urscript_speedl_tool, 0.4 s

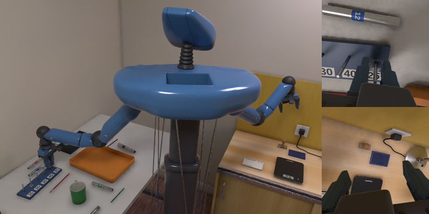R 880 801 1639, 31 93 21, 95 -31 -4, 94. L -639 1052 1315, 0 100 0, 43 0 90, 24. Base. Camera 1101, 1 44 90, 100 -3 0

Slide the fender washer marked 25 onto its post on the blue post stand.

speedl(in_tool([0.000, 0.000, 0.000, 0.00, 0.00, 0.00]), a=5) # right
rq_move(0) # right
speedl(in_tool([0.000, 0.000, 0.053, 0.00, 0.00, 0.00]), a=5) # left
rq_move(200) # left
set_base([0.000, 0.000, 0.000])
